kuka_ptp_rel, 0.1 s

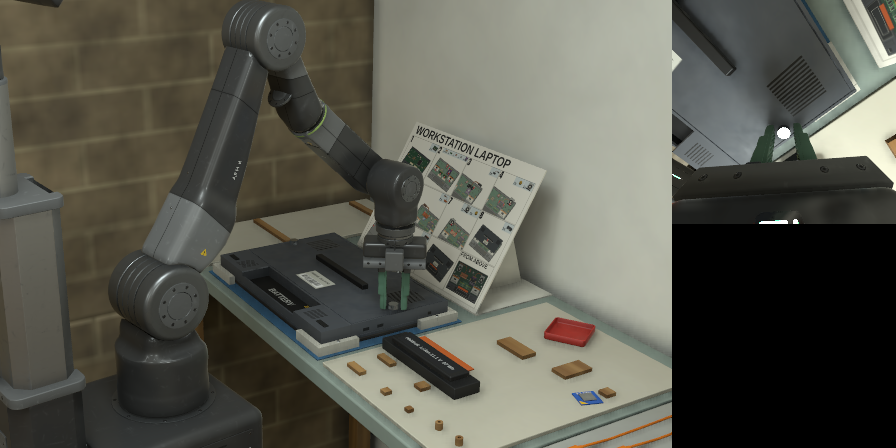R joints -4 36 95 0 48 136, 515 -33 53, 0 0 -100, 74 -67 0, 26. Torso joints 480. Base. Camera -621 -1328 827, 58 74 -34, 79 -61 1

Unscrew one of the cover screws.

PTP_REL {A1 -0.08, A2 -0.12, A3 0.15, A4 -0.21, A5 -0.12, A6 2.68}
GRIP(0.3)
